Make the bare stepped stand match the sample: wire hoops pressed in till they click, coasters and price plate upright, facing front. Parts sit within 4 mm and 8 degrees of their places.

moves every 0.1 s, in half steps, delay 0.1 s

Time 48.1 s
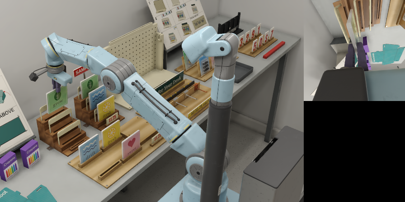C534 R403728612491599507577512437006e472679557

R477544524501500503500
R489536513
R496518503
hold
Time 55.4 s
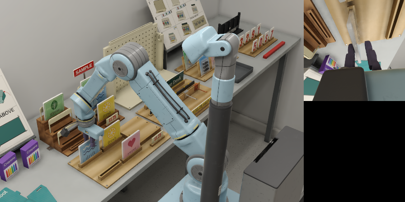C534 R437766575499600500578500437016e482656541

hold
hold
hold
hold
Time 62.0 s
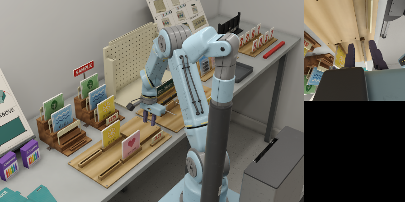C534 R496766609490599489578501438030e520652567

R527532500
R509518500
hold
hold
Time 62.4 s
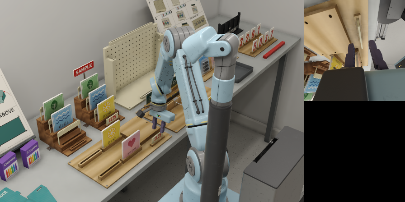C534 R504773608490599488578500438030e524655572

hold
R504512496
R508524493
R508530493
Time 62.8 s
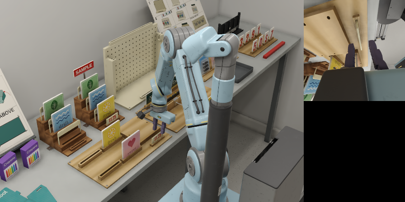C534 R504775608490599488578500438030e524655573

R505528494
R505522494
R507518495
hold
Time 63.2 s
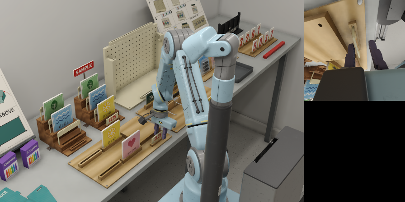C534 R506781606490599488578500437030e524658576

hold
R500500500
R500500500500500500470
hold
hold
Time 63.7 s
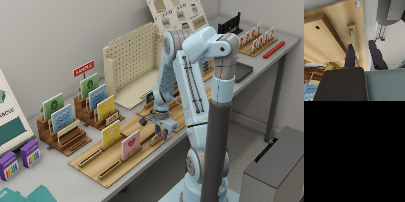C534 R506782606490599488578500437028e524659577

hold
hold
hold
hold
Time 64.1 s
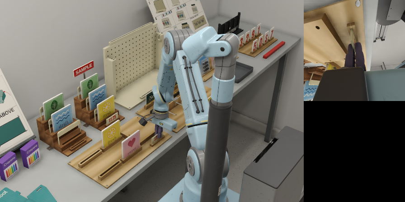C534 R506781606490599488578500437003e524659577

hold
hold
hold
R500482500
R497462501
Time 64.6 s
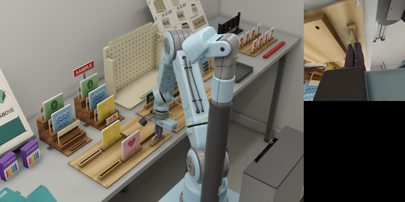C534 R506781606490599488578500437003e524659577

R488442501e506464465
R478428500
R459420502
R438418503
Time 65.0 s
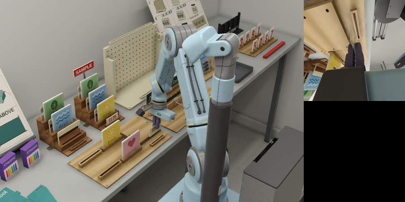C534 R503768606490599488578500437003e525652569

R420430505
R407446503
R399464501
R394478499
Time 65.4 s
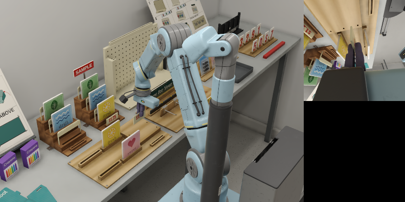C534 R485753607490599488578500437003e518647560

R392490498
R391498495
R389508490
R395518486
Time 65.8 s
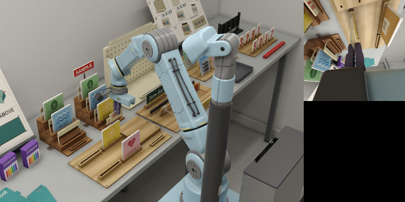C534 R461752606491599488578500437003e506651559

R398528485
R399538483
R405548480
R412560479
